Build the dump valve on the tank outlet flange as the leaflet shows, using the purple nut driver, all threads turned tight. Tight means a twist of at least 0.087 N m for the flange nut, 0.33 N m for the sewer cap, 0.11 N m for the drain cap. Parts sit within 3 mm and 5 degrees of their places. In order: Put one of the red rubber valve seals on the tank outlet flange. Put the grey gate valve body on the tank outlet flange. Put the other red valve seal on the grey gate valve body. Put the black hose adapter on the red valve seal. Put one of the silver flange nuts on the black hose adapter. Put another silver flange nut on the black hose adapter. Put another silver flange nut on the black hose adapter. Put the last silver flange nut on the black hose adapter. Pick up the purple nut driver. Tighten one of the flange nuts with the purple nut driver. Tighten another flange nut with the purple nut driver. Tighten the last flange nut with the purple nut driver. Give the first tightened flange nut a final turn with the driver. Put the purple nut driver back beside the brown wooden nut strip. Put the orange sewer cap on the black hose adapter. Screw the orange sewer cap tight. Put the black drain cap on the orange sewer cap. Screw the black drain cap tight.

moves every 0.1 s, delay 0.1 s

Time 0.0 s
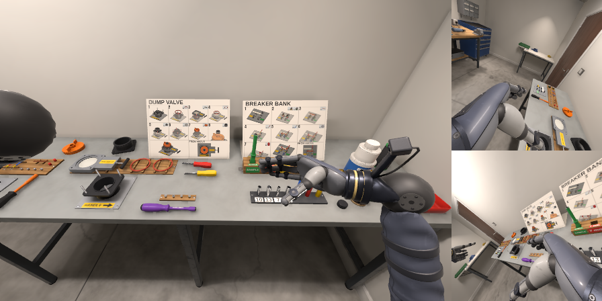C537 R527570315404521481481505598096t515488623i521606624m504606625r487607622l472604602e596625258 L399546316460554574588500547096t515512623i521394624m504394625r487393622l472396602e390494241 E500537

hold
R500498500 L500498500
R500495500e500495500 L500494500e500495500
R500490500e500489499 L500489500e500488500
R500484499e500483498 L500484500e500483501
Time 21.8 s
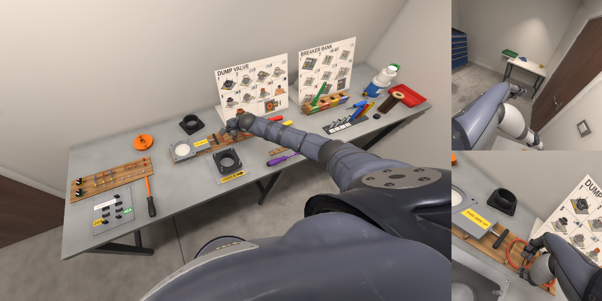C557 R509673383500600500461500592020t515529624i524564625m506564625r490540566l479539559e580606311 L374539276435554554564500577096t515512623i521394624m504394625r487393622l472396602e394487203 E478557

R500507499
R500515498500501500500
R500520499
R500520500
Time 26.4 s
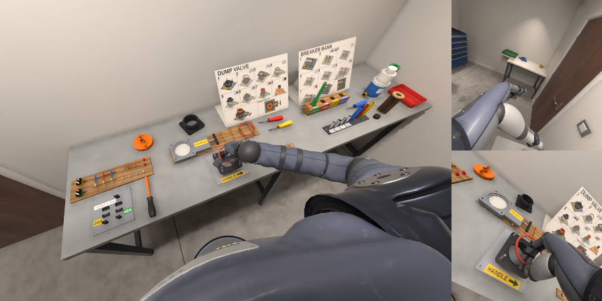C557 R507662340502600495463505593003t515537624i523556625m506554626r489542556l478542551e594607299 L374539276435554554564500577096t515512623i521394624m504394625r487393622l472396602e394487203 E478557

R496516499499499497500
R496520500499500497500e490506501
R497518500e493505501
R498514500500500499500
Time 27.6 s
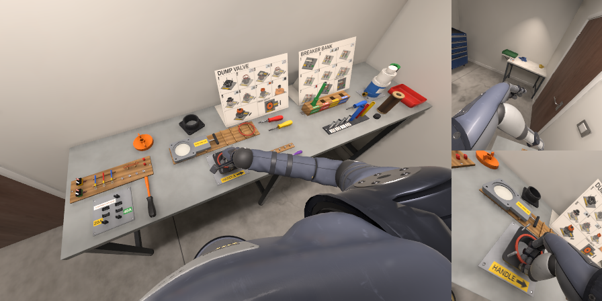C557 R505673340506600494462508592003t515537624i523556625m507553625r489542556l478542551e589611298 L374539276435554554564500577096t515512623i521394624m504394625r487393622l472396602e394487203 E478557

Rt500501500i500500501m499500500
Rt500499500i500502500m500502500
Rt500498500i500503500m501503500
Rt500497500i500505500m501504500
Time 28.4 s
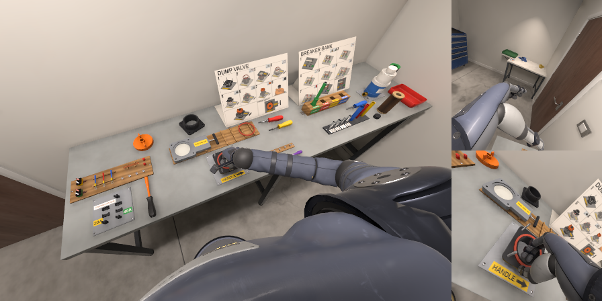C557 R505674340506600494462508592014t515532625i523562625m506561626r490540559l478541553e589611298 L374539276435554554564500577096t515512623i521394624m504394625r487393622l472396602e394487203 E478557

Rl501498504
Rr500500502
Rr500500502l501499503
R500496500r500500502
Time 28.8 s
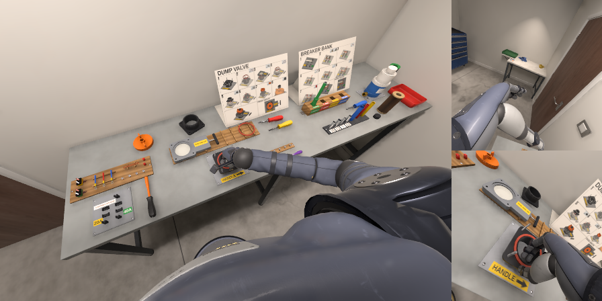C557 R505674340506600494462508592014t515532625i523561625m506562626r490540563l478539558e589611298 L374539276435554554564500577096t515512623i521394624m504394625r487393622l472396602e394487203 E478557

R500489500r500500502
R500481500r500500502l500500501
R500473500
R501473500
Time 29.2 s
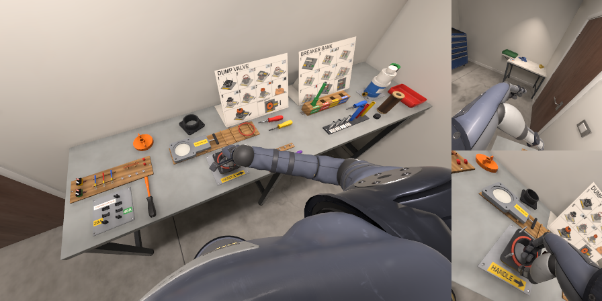C557 R505668340506600494462508592014t515532625i523561625m506562626r490540566l479539559e590610299 L374539276435554554564500577096t515512623i521394624m504394625r487393622l472396602e394487203 E478557

R500478500
R500487500
hold
hold
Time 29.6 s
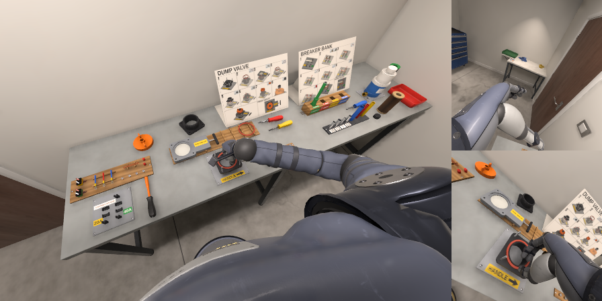C557 R505660340506600494462508592014t515532625i523561625m506562626r490540566l478539560e591608301 L374539276435554554564500577096t515512623i521394624m504394625r487393622l472396602e394487203 E478557

hold
R493499505504500503500t500492499i500508500m500508499
R485499512509500507500t500484499i500516500m500516499
R476499520513500512500t500477500i500520501m500519500
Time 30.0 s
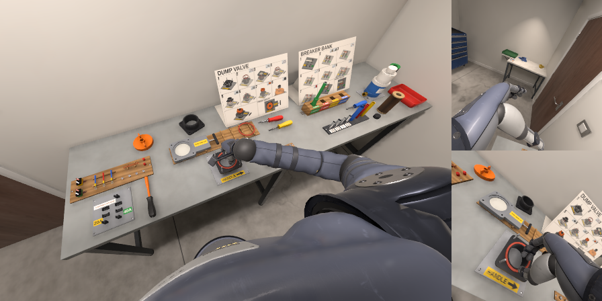C557 R503660342503600498462503592023t515528624i523566625m506566625r490540566l478539560e591608301 L374539276435554554564500577096t515512623i521394624m504394625r487393622l472396602e394487203 E478557

R470499526516500514500t500475500i500525500m500522501e488510495
R465498529515500513500t500477500i500526499m500526500
R463498530512499511500t500483499i500518499m500523499
R463498532506499508500t500487498m500514499
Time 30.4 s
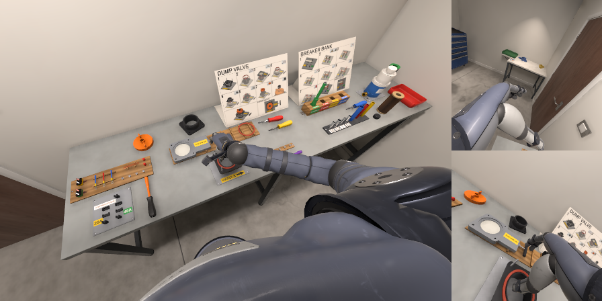C557 R489659354485597518464477590086t515497625i523599625m506597626r490540566l478539560e585613299 L374539276435554554564500577096t515512623i521394624m504394625r487393622l472396602e394487203 E478557

R463498533501500505500i500504500
R462500535494499504500i500503499e461496525
R463505534487498503500t500499500e460489531
R467514532482498503500e460485530
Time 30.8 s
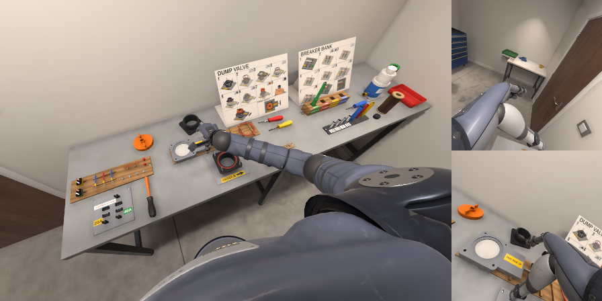C557 R473659368478596515464478591096t515488623i523603625m507606625r490540566l478539560e570615306 L374539276435554554564500577096t515512623i521394624m504394625r487393622l472396602e394487203 E478557

R473523526480497504500
R484523516484498503500
R494518507491499502500
R500511501
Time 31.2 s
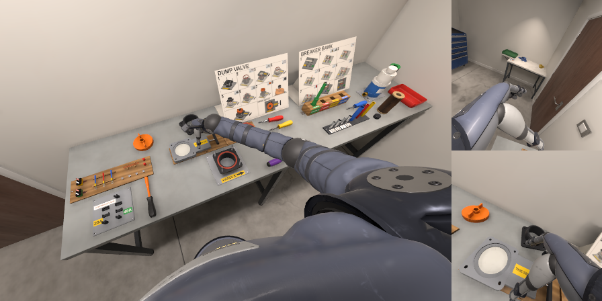C557 R464668376474596491462499592096t515488623i523602626m507606625r490540566l478539560e555609316 L374539276435554554564500577096t515512623i521394624m504394625r487393622l472396602e394487202 E478557

hold
hold
hold
hold
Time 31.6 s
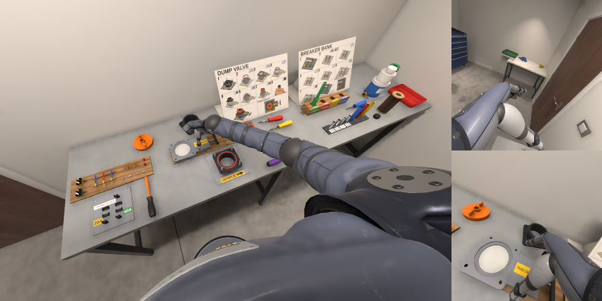C557 R464670376473596489461499592096t515488623i523602626m507606625r490540566l478539560e553609316 L374539276435554554564500577096t515512623i521394624m504394625r487393622l472396602e394487203 E478557

R500508500499500500500
R500515499
R500519498
R500519499
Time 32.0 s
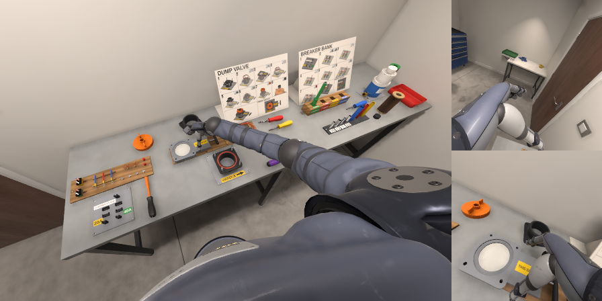C557 R464674376473596488461500592096t515488623i523602626m507606625r490540566l478539560e552610315 L374539276435554554564500577096t515512623i521394624m504394625r487393622l472396602e394487203 E478557

R501517500500501500500
R500514500
R500512500
R500510500
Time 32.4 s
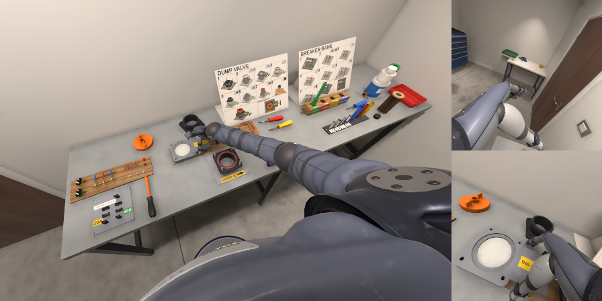C557 R464681376473596488462500593096t515488623i523602626m507606625r490540566l478539560e549611314 L374539276435554554564500577096t515512623i521394624m504394625r487393622l472396602e394487203 E478557

R500506500
hold
hold
hold
Rt500504501i500497500m500494500
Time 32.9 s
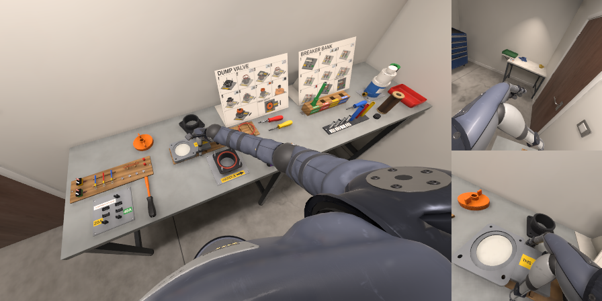C557 R464683376473596489462500593096t515488623i523602626m507606625r490540566l478539560e548612313 L374539276435554554564500577096t515512623i521394624m504394625r487393622l472396602e394487203 E478557

Ri500497500
Rt500505501i501499499m500494500
Rt500507500i501507498m500494500
Rm500494500
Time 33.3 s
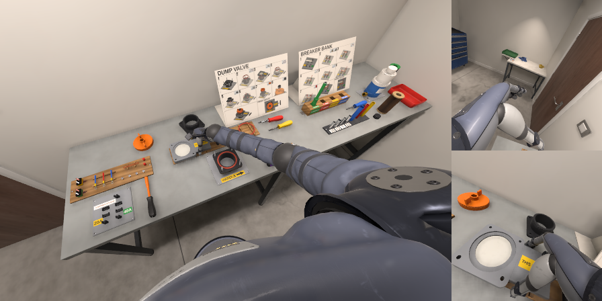C557 R464683376473596489462500593089t515493624i523596627m506600625r490540566l478539560e548612313 L374539276435554554564500577096t515512623i521394624m504394625r487393622l472396602e394487203 E478557

Rt499500500m500495500
Rt500497500m500495500
Rm500495500
Rt500514501i500496501m500495500r500501499l501500499
